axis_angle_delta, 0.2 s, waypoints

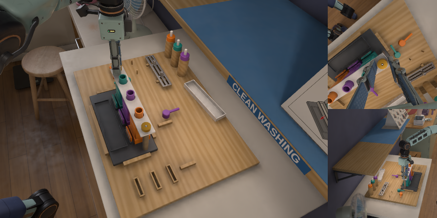R 576 97 157, 0 0 -100, 64 77 0, 34. Base. Camera 250 -398 671, 48 41 -78, 72 -69 8

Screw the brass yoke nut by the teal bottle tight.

position: 0.0 0.0 0.0; rotation: 0.00 0.00 -1.00 13.2; gripper: 1.7
base: 0.0 0.0 0.0
